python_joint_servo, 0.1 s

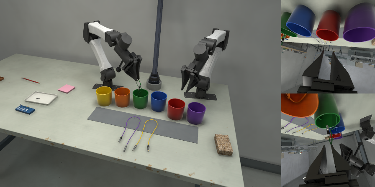R joints 49 -38 131 37 79 -9, 215 -84 174, 35 70 -62, -89 45 0, 18. L joints 26 -44 134 42 80 -5, 257 175 157, 58 -47 -67, 60 80 -5, 26. Camera 1130 59 691, -83 -11 -55, -14 99 2
right.servo_j([0.851, -0.667, 2.283, 0.641, 1.375, -0.163])
right.gripper.move(0.018)
left.servo_j([0.459, -0.762, 2.342, 0.733, 1.403, -0.086])
left.gripper.move(0.026)

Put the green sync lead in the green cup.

right.servo_j([0.811, -0.720, 2.299, 0.611, 1.307, -0.201])
left.servo_j([0.707, -0.777, 2.402, 0.628, 1.528, 0.031])
